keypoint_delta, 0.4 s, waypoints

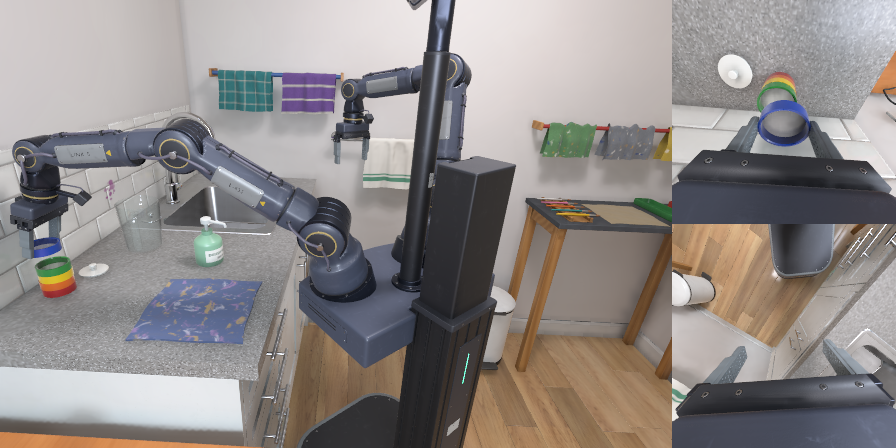R 62 296 1290, 0 100 0, -80 0 -60, 110. L -670 406 787, -25 97 1, -3 0 -100, 70. Base. Camera 1451, 1 39 92, 100 -3 0

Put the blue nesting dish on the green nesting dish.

R500500500500500499500500499 L501516512500500505499500496 B500500500
